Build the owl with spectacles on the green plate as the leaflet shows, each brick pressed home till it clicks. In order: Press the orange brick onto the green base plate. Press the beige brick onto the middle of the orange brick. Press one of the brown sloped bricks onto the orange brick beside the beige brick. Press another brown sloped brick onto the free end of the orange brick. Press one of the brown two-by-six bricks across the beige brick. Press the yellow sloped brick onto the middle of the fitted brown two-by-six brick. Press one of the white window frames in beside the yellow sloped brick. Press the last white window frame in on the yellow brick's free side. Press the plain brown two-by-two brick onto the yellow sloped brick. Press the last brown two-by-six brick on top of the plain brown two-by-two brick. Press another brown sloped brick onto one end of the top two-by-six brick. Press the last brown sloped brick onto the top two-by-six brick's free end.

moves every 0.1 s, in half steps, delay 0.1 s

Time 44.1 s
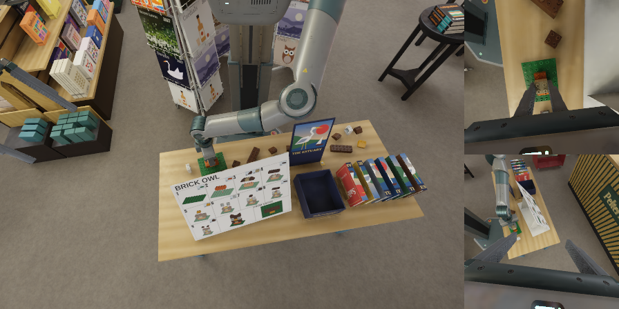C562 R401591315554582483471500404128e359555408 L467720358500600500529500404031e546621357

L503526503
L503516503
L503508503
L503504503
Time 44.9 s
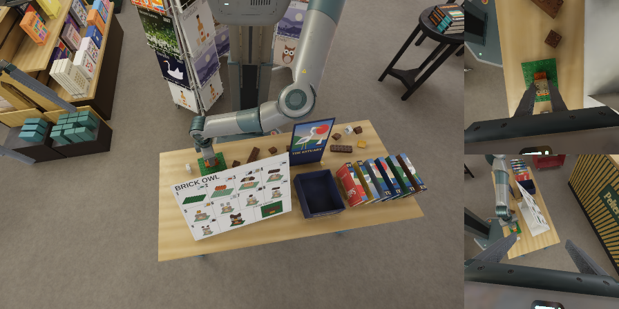C562 R401592314555582483471500404128e358555409 L467720358501600500529500404031e546621357

hold
L503512503
L503518503
L503522503
L503526503
L504530502
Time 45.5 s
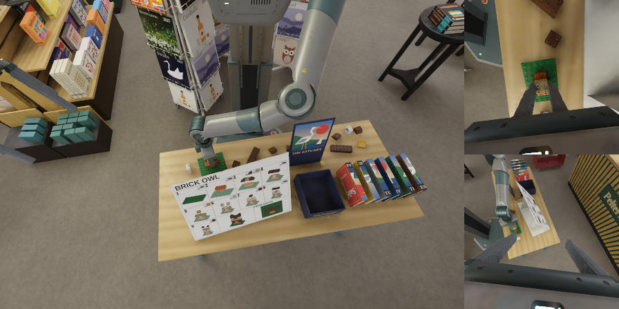C562 R401591314554582483471500404128e359555409 L467721358500600500529500404031e546622358

L504524502
hold
L504522502
L504512502
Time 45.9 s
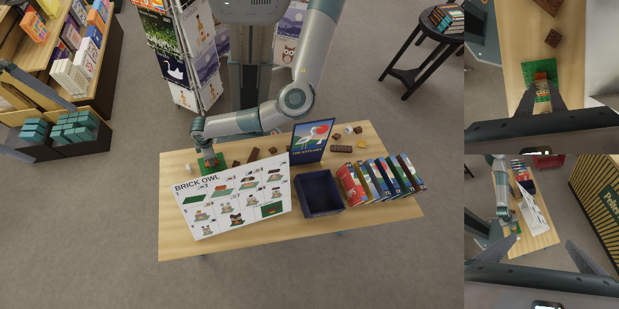C562 R401592315554582483471500404128e359555408 L467721358500600500529500404031e546622358

L504500502
L504498502
hold
hold
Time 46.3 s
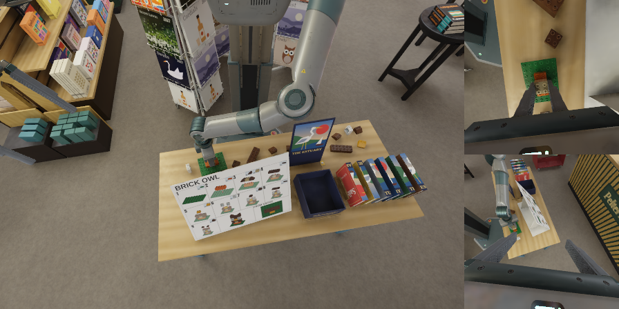C562 R400592314555582483471500404128e359555408 L467721358500600500529500404031e546621358

hold
hold
hold
hold
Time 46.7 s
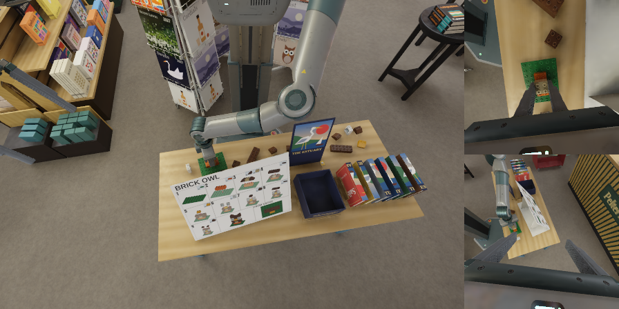C562 R401592314555582483471500404128e358555409 L467721358500600500529500404031e546621358

L501498501500500500521
hold
hold
hold
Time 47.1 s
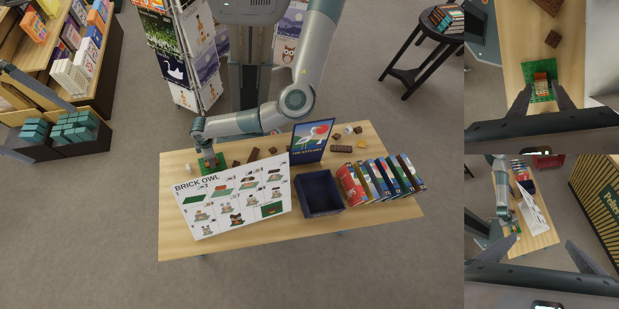C562 R401592314555582483471500404128e358555409 L467721358500600500529500404052e546621358

L501488501
L501470501
L518456510500494500500
L549452525500482500500
L585458546500468500500e591504482
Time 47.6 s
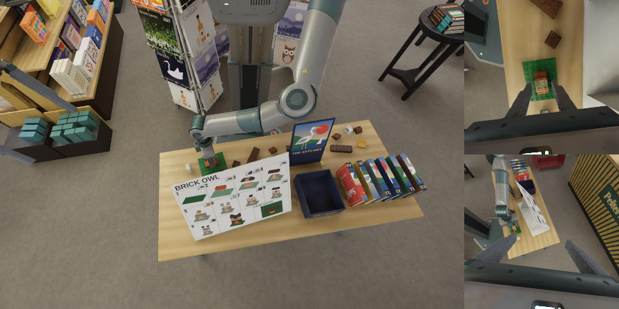C562 R401592314555582483471500404128e358555409 L468716359500600500531500405052e550619355

L618470559500458500500e619518491
L639482567501450501500e636528503
L649488565500446500500e645530513
L654492563500442500500
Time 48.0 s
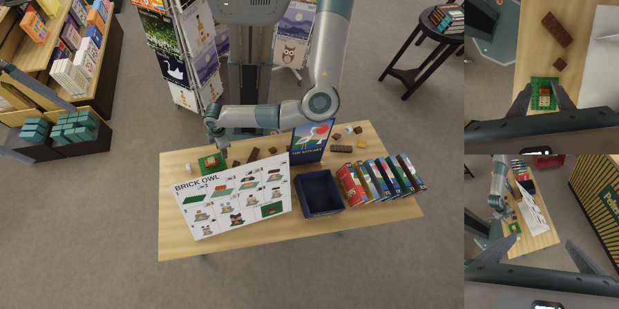C562 R401592314555582483471500404128e358555409 L487712367500600500552500415052e571623354

L656492556500442500500
L657494551501440499500
L659494544501442499500
L660496540501442499500
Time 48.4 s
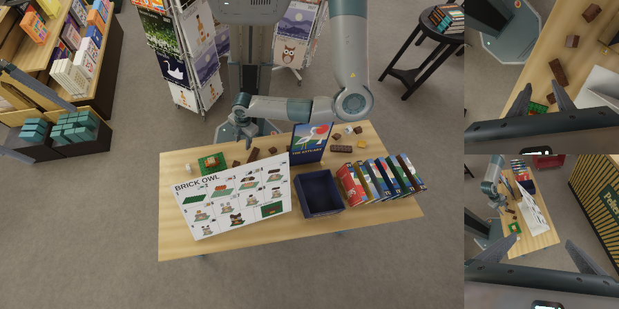C562 R401592314555582483471500404128e358555409 L512711376500600500577500436052e596626360

L662498536500442500500
L663500535500442500500
L663500532500442500500
L663502532500444500500
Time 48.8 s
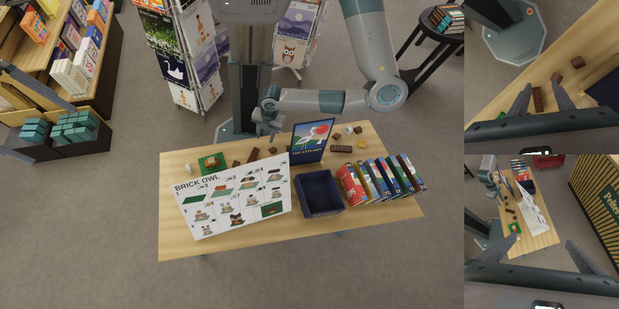C562 R401592314555582483471500404128e358555409 L538710382500600500594500465052e623624371

L663504529500446500500
L662506528500446500500
L664506526500446500500
L664506523500446500500
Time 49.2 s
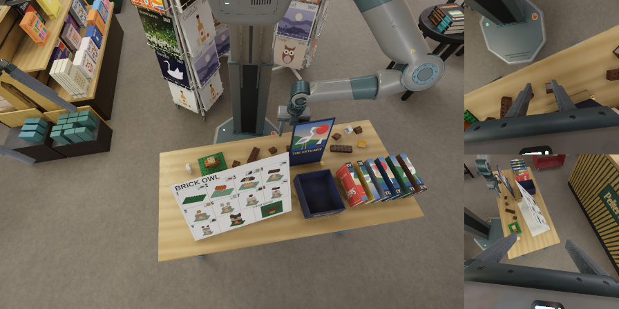C562 R401592314555582483471500404128e358555409 L567711387499600500600501500052e647615387

L664504520500446500500
L665502516500446500500
L665500513499448499500
L664500509501448499500
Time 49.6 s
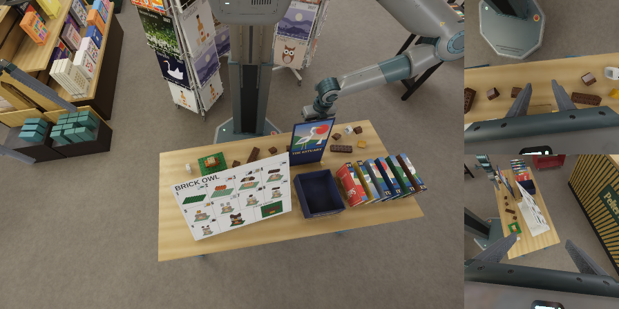C562 R401592314555582483471500404128e358555409 L594712390499600500595501530052e665600403

L660498505501448499500
L643502502500454500500
L615510501500462500500
L575514500500476500500
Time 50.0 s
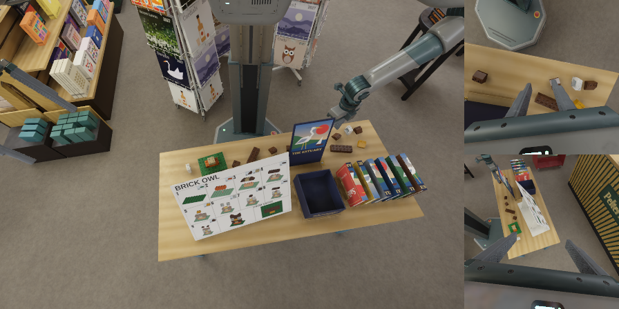C562 R401592314554582483471500404128e359555408 L618713390500600500584500554052e674585414

L540510501500486500500
hold
hold
hold
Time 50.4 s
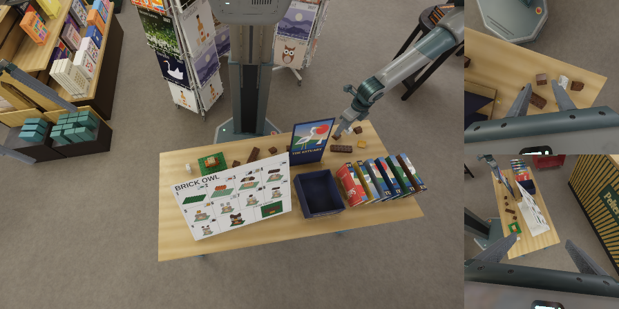C562 R401592314554582483471500404128e359555408 L623714390499600500581500559052e675584415

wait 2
L497500503
hold
L497500503
hold
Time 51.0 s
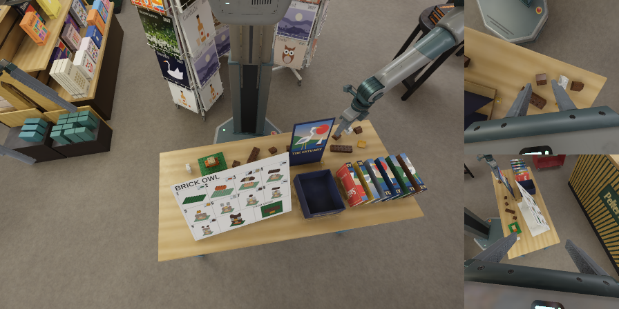C562 R401592314554582483471500404128e359555408 L622714390500600500581500559052e674584415

L499500501
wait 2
L500512503
L501528501
L500546503
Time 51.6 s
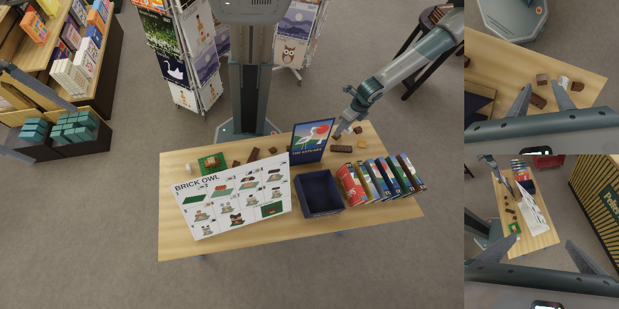C562 R401592314554582483471500404128e359555408 L622715390500600500581500559052e674585414

L501554501
L500554503
L501548501
L500532500
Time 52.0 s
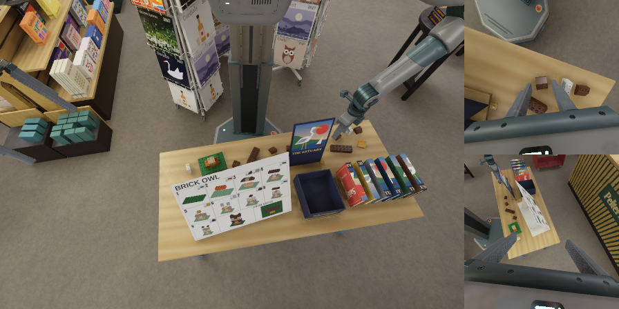C562 R401592314554582483471500404128e359555408 L622724390500600500581500559052e672592413

hold
hold
hold
hold
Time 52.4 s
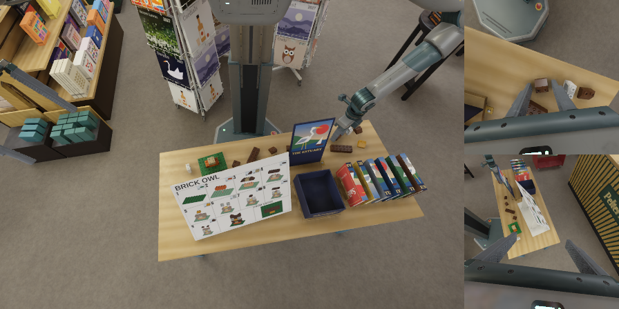C562 R401592314554582483471500404128e359555408 L622727390500600500581500559052e671593412

L500498503499500499460
L500498503499500499460
L500498503500500500460
L499498501500500500490
L499498501500500500490
L499500501500500500490
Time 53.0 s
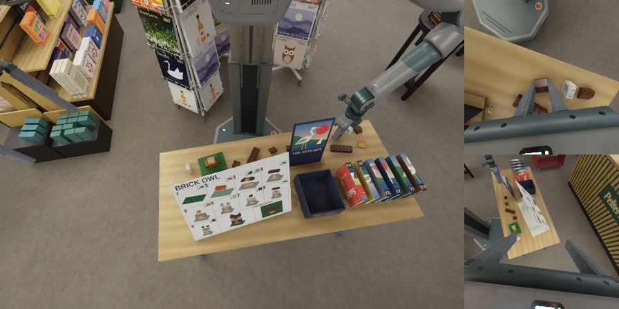C562 R401592314554582483471500404128e359555408 L622727390500600500581500559031e671593412

L499490501
L497472503500502500500
L474460502500510500500e504482493
L435458504500524500500e493502479
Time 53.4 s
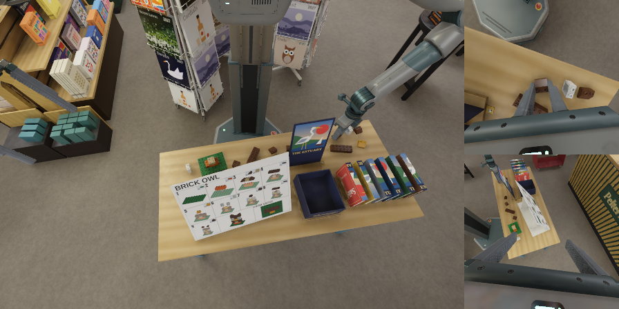C562 R401592314554582483471500404128e359555408 L622725390500600500581500558031e672591413

L394464505500538500500
L360470504500550500500
L343476501500556500500
L335478498500558500500
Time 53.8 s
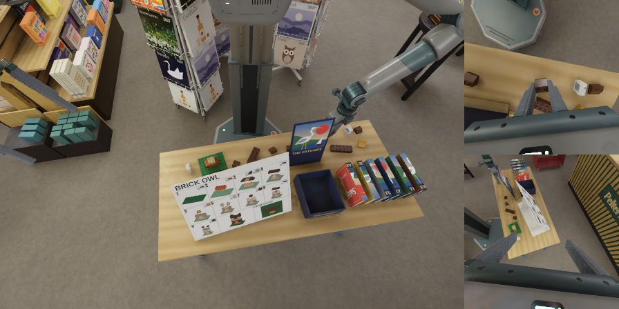C562 R401592314554582483471500404128e359555408 L605719391500600500592500540031e667599406

L333480494500558500500
L333480491500556500500e400588407
L335480487499556501500e386582401
L335480481499556501500
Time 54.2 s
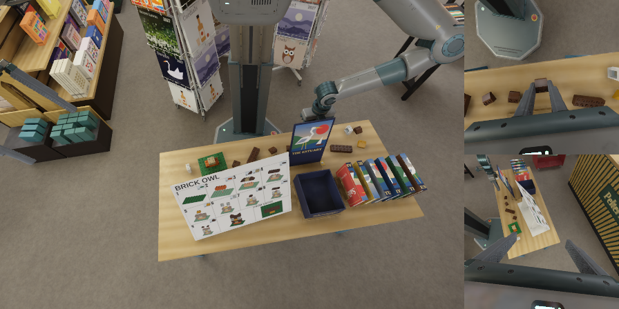C562 R401592314554582483471500404128e359555408 L574716389500600500600500505031e652614392

L336480477500556500500
L335482472500556500500
L337484471500556500500
L338486467500556500500
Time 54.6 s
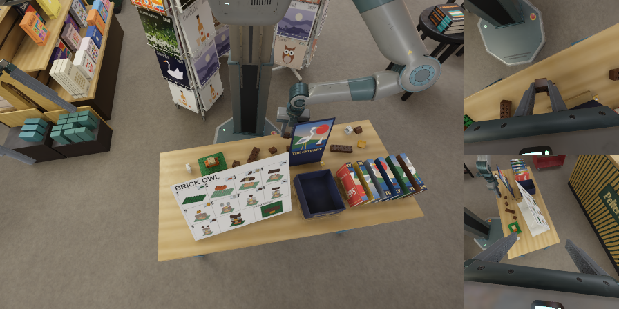C562 R401592314554582483471500404128e359555409 L551713385500600500597500477031e629624376

L338486464499558501500
L338486458499560501500
L340486457499560501500
L341486453500562500500
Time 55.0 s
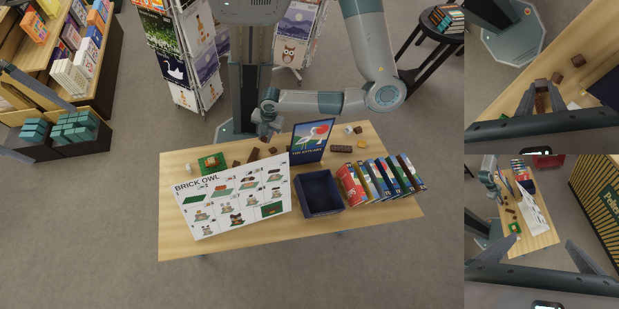C562 R401592314554582483471500404128e358555409 L521711378500600500582500443031e602626362

L343486451500562500500
L343482446500564500500
L347482444500562500500
L350482442499562501500e351462477
